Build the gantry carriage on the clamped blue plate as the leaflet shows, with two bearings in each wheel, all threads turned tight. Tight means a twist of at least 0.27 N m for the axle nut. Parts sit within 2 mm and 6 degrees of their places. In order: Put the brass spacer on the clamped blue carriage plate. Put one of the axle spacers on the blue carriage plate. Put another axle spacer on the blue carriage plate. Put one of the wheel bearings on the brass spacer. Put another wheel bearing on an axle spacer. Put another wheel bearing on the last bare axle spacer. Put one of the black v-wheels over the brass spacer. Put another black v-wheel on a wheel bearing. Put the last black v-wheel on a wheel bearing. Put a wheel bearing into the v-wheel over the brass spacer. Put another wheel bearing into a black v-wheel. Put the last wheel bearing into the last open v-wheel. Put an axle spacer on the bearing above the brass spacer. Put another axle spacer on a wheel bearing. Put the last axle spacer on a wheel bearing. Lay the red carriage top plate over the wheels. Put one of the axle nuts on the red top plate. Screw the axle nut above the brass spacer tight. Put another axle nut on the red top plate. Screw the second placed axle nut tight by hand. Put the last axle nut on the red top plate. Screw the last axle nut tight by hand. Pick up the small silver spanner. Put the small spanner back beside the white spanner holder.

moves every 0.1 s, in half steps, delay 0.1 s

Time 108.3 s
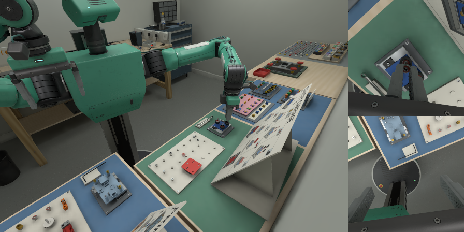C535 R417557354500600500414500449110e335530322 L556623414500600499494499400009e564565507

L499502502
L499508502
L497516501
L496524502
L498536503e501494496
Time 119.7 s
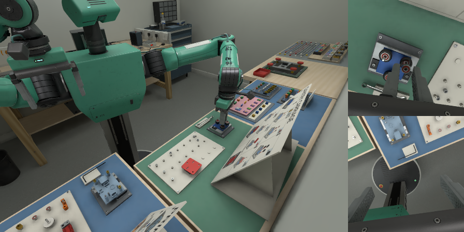C535 R417557354500600500414500449110e335530322 L549623408500600499444500417020e567561499

hold
hold
L499502502
L499510502
L497516501
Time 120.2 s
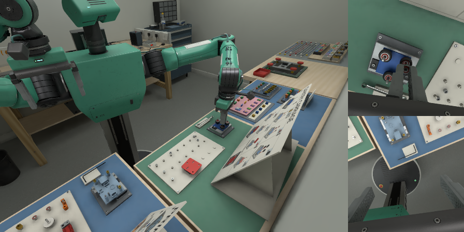C535 R417557354500600500414500449110e335530322 L549624408500600499444500417009e567561499

L497524501
L497536501
L498542503
L498542503e502502494
L498536503
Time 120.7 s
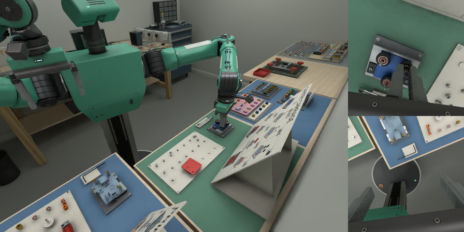C535 R417557354501600500414500449110e335530322 L549628407501600499444500417009e567561498

L498524503
L498512503
L498506503
hold
hold
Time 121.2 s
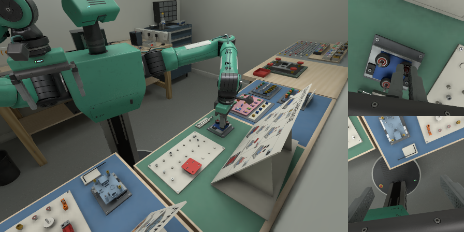C535 R417557354500600500414500449110e335530322 L549628407500600499444500417009e567561498

hold
hold
L499490502
L497476501
L488464496
L471464490
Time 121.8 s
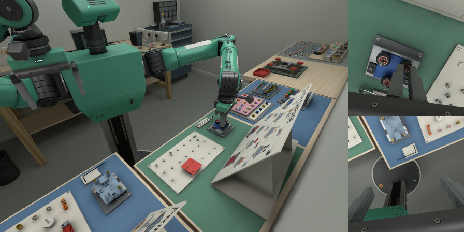C535 R417557354500600500414500449110e335530322 L549625407500600499444500417009e567561498

L441472473
L414486462e509462431
L401500456e507456412
L403510457e504464406
L420530469499500502500e502484416
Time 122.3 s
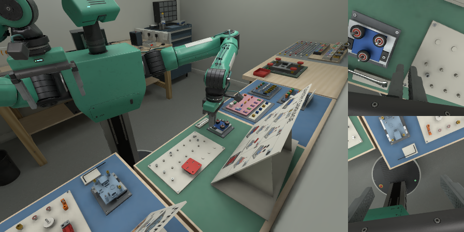C535 R417557354500600500414500449110e335530322 L533621400501600500444500417009e568553484

L443544480
L470542491
L490528498
L497514501
hold
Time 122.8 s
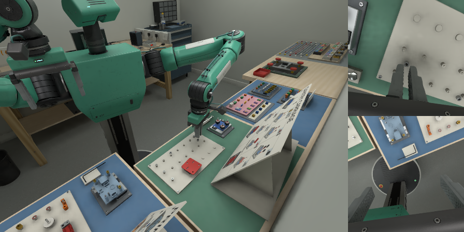C535 R417557354500600500414500449110e335530322 L520630395500600499444500417009e569552470

hold
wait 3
L502498501
hold
hold
hold
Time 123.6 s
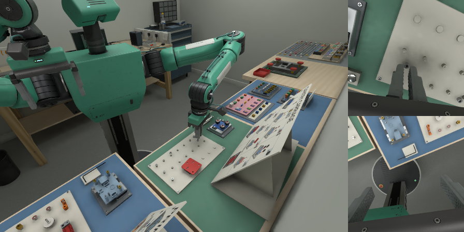C535 R417557354500600500414500449110e335530322 L520631395500600499444499417009e569553470

L497502501500500500507
L497506501
L497512501
L497516501
L496518502
L496518502
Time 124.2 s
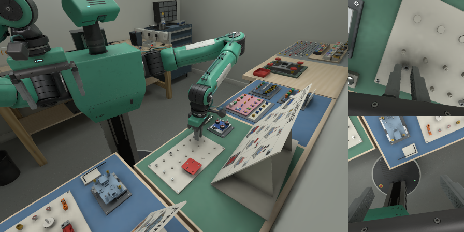C535 R417557354500600500414500449110e335530322 L520634394500600499444499417016e569554469

L499512502
hold
hold
hold
L497498501500500500484
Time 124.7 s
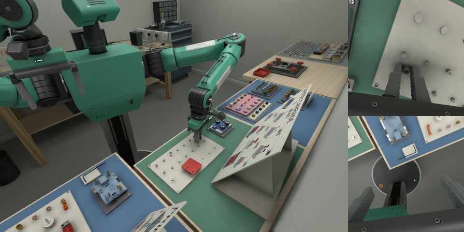C535 R417557354500600500414500449110e335530322 L520636394500600499444499417016e569555468

hold
L499498502
hold
L499490502
L499476502
L504456505e495480511
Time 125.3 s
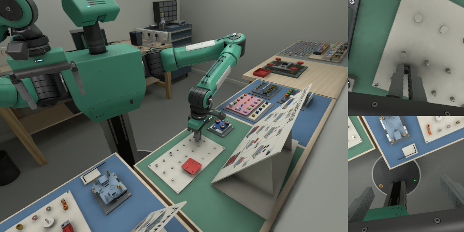C535 R417557354500600500414500449110e335530322 L520635394500600499444499417008e569554469

L514434512
L528432529
L547446547
L566468563
L578486571501500498500
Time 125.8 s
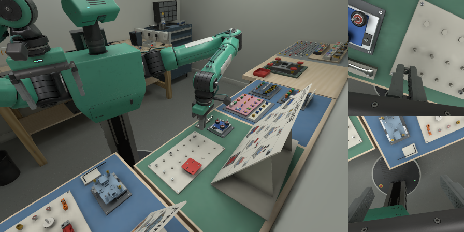C535 R417557354501600500414500449110e335530322 L528620402500600499444499417008e568555489

L576496570
L566502563
L550506547
L529510528
L511510512
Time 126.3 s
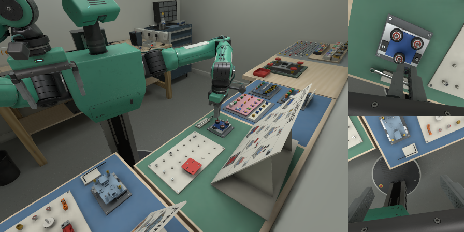C535 R417557355500600500414500449110e335530322 L544620417500600499444499417008e564565508

hold
hold
L499498502
L499498502
L497502501
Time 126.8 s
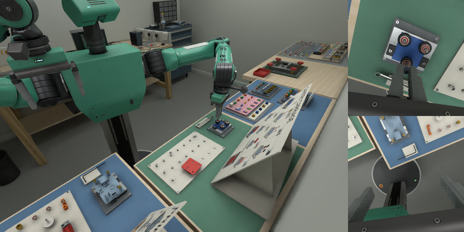C535 R417557354500600500414500449110e335530322 L546622418500600499444499417008e563567510

L497506501
L497512501
L497518501
L497518501
L499516502
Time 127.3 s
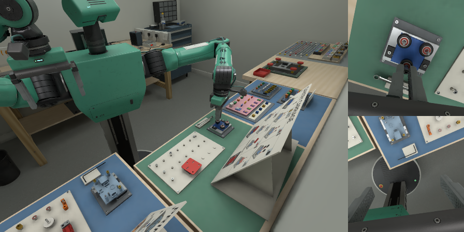C535 R417557354500600500414500449110e335530322 L546626418500600499444500417008e564567510

L499512502
hold
hold
hold
L499500502500500500510
L499500502500500500508
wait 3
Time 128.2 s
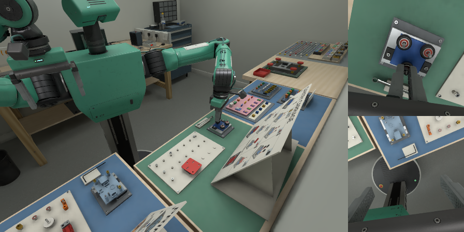C535 R417557354500600500414500449110e335530322 L546628418500600499444499417014e564567510

hold
L497488501
L497476501
L489468495500502500500e502482490
L476468486500508500500
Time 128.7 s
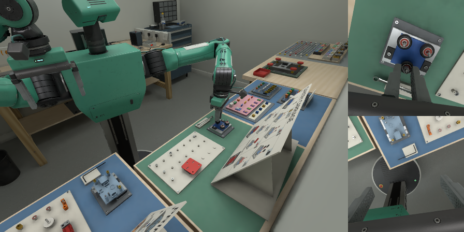C535 R417557354500600500414500449110e335530322 L546626418500600499444499417016e564567510

L456476469501518498500
L431488452500524500500
L414494441500530500500
L408496436500534500500e516448385
L408498436499536502500e507448378
